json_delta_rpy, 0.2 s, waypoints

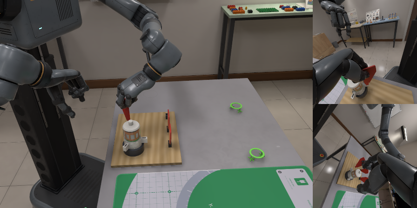R 394 -234 1022, 31 16 -94, -19 98 10, 35, tips 16 11 123, 27 81 125, 6 43 75, -13 40 67. L 420 -51 929, -40 8 -91, 35 93 -7, 0, tips 17 -38 123, 24 -53 125, 6 -54 124, -14 -43 56. Camera 888 -680 1426, -40 73 -55, 89 46 -4

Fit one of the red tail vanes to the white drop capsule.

{"right": {"position": {"x": -0.2, "y": 0.0, "z": 0.1}, "thumb": {"thumb_x": 0.1, "thumb_y": 0.4, "thumb_z": 0.0}, "index": {"index_x": -0.2, "index_y": 0.2, "index_z": 0.0}, "middle": {"middle_x": 0.0, "middle_y": 0.0, "middle_z": 0.1}, "ring": {"ring_x": -0.1, "ring_y": 0.3, "ring_z": -0.2}}, "left": {"position": {"x": -3.4, "y": -8.7, "z": -1.1}, "rotation": {"roll": 0.1, "pitch": 0.5, "yaw": -7.5}, "thumb": {"thumb_x": 2.0, "thumb_y": -17.5, "thumb_z": -6.6}, "index": {"index_x": -1.0, "index_y": 10.9, "index_z": -4.2}, "middle": {"middle_x": 0.0, "middle_y": 7.7, "middle_z": -3.7}, "ring": {"ring_x": 0.2, "ring_y": -0.1, "ring_z": 0.0}}}
